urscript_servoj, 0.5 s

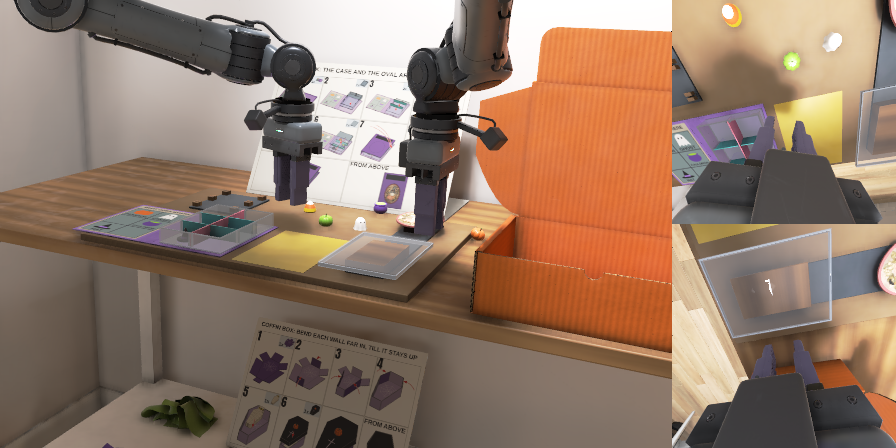R joints -34 25 -8 109 -39 -66 -32, 183 -261 87, 0 0 -100, 100 0 0, 28. L joints -4 8 -49 89 -14 -80 41, 251 -3 79, 0 0 -100, -39 -92 0, 28. Torso joints 757. Base. Camera -810 -559 376, 88 39 -28, 42 -91 3
servoj([-0.5912, 0.4312, -0.1425, 1.9109, -0.6891, -1.1476, -0.5608]) # right
rq_move(178) # right
servoj([-0.0688, 0.1444, -0.8573, 1.5540, -0.2485, -1.3964, 0.7121]) # left
rq_move(179) # left
set_torso([0.757])
set_base([0.000, 0.000, 0.0000])

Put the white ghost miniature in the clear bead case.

servoj([-0.5922, 0.4302, -0.1408, 1.9117, -0.6916, -1.1476, -0.5600]) # right
servoj([0.2006, -0.1105, -0.8659, 1.1149, -0.3399, -1.3141, 0.5311]) # left
